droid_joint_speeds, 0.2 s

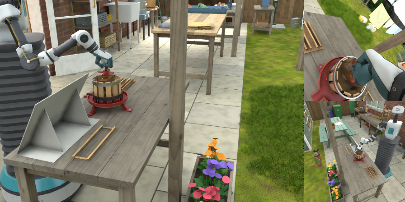R joints 11 21 108 19 -81 6, 490 -323 981, 0 0 -100, 100 0 0, 0, tips 21 44 80, 18 46 124, 6 43 74, -10 40 67, -22 39 60. Torso joints 461. Base. Camera 366 -1988 1509, 21 89 -40, 97 -23 -1

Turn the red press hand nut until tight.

[0.26, 0.27, -0.49, 0.31, 0.22, -0.12, 1.00, 0.000, 0.000, 0.000, 0.000, 0.000, 0.000, 0.000, 0.000, 0.000, 0.000, 0.000, 0.000, 0.000, 0.000, 0.000, 0.000, 0.000, 0.000, 0.00]
